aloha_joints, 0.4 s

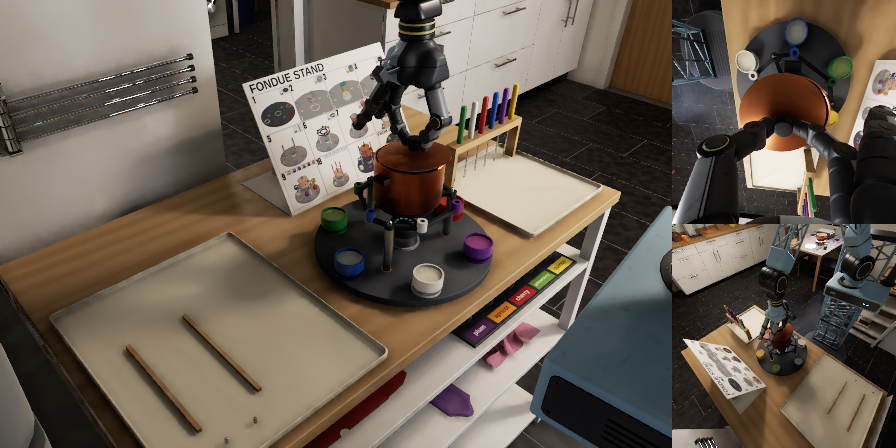R joints 37 28 25 114 -17 46 4, 602 -168 254, -8 1 -100, 99 -10 -8, 19, tips 0 -23 175, 30 114 166, 0 19 177, -30 118 163. Torso joints 644. Camera 71 637 727, 55 -61 -57, -74 -67 0
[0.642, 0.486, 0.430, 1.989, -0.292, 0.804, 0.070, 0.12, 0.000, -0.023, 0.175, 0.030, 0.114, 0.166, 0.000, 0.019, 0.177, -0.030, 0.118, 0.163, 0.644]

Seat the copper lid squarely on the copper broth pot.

[0.667, 0.425, 0.441, 2.047, -0.276, 0.693, 0.061, 0.02, 0.000, 0.003, 0.163, 0.030, 0.109, 0.170, 0.000, -0.018, 0.157, -0.030, 0.105, 0.171, 0.644]
